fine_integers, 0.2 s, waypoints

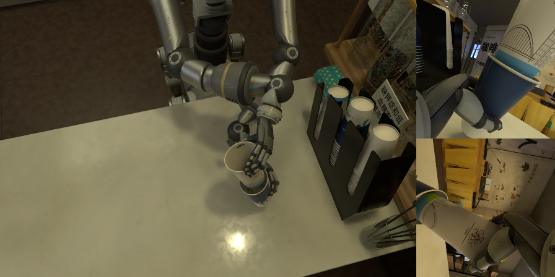R 772 -116 316, 23 -84 -50, 97 14 21, 75, tips 12 -4 105, 18 85 105, 3 84 105, -11 79 102, -23 80 90. L 812 -53 113, 87 -36 -33, -47 -82 -34, 62, tips 13 -2 105, 18 -76 105, 3 -76 105, -11 -74 102, -23 -72 92. Camera 1062 -298 1156, -40 12 -91, 24 97 2
77196,-11558,31579,15109,15408,-6327,7544,1207,-388,10480,1784,8460,10530,331,8372,10507,-1057,7867,10179,-2317,7960,8999,81228,-5334,11323,23664,-9476,18042,6179,1323,-158,10455,1759,-7584,10523,339,-7610,10528,-1060,-7406,10192,-2314,-7237,9152

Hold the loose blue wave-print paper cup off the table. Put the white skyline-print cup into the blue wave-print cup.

77799,-10526,28104,15026,15351,-6392,6036,1201,17,10564,1734,8071,10572,328,8309,10516,-1050,7905,10181,-2315,7959,9009,81233,-5307,11334,23661,-9473,18048,4687,1336,-637,10482,1762,-7296,10542,337,-7524,10526,-1059,-7281,10192,-2322,-7239,9150
